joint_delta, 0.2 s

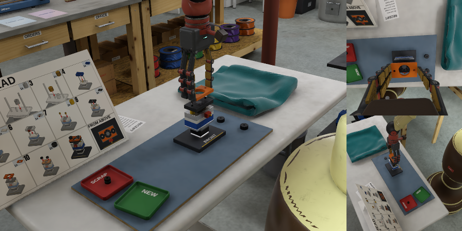R joints 30 22 33 84 0 41 -23, 552 -298 176, 0 0 -100, -12 -99 0, 77. Torso joints 248. Camera 4 551 631, 53 -70 -47, -81 -58 -6

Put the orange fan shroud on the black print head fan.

R500503501498500498500494
